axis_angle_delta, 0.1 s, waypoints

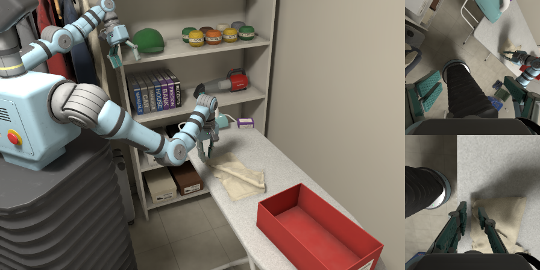R 437 -359 928, 4 6 -100, 74 -67 -1, 25. L 520 17 1235, -8 -34 -94, -12 -93 35, 120. Camera -481 -766 1624, 78 36 -52, 40 -92 -3

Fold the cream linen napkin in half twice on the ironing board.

right position: 0.0 -1.2 0.9; rotation: -0.69 0.73 0.00 1.7; gripper: 4.8
left position: 0.0 0.0 0.0; rotation: 0.86 -0.49 0.15 0.5
